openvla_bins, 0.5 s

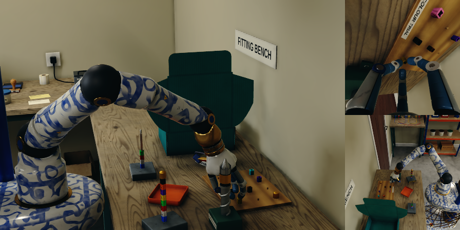R 178 225 1490, 40 84 36, 88 -46 11, 17, tips 0 -8 147, 18 10 147, -18 11 147. Base. Camera 1554, -3 -96 -30

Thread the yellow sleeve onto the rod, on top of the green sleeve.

133 139 133 128 128 128 31 128 128 128 128 128 128 128 128 128 128 128 128
